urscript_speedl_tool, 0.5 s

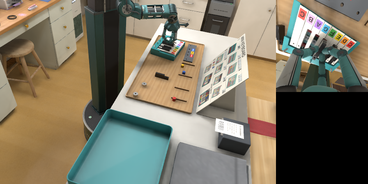R 255 719 1350, 2 100 5, -45 5 -89, 7, tips 0 -19 153, 7 4 149, -7 4 148. Base. Camera 1575, 5 65 76, 100 -7 0

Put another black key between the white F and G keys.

speedl(in_tool([0.000, 0.001, 0.030, 0.00, 0.00, 0.00]), a=5)
rq_move(255)
set_thumb([0.000, 0.000, 0.000])
set_index([0.000, 0.000, 0.000])
set_middle([0.000, 0.000, 0.000])
set_base([0.000, 0.000, 0.000])
